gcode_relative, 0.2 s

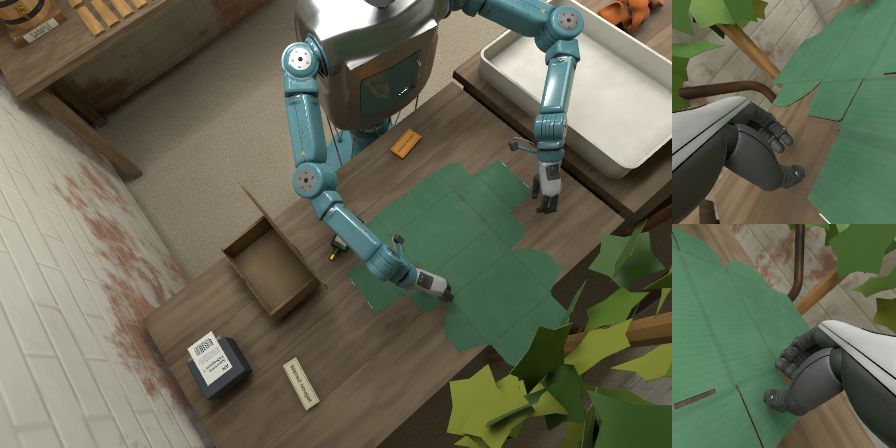R 728 -208 808, 13 11 -99, 76 63 17, 30, tips 15 24 124, 21 70 126, 5 70 125. L 659 190 808, 16 -6 -99, -93 34 -17, 30, tips 15 -24 124, 21 -69 126, 4 -69 125. Base. Camera 855 -440 1927, -36 8 -93, 48 87 -11

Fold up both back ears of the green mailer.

T1 G91 G1 X0.9 Y-37.6 Z1.0 A-0.1 B0.0 C-1.2 S30.7
T2 G91 G1 X9.0 Y-37.0 Z0.5 A0.2 B-0.3 C-1.2 S29.9
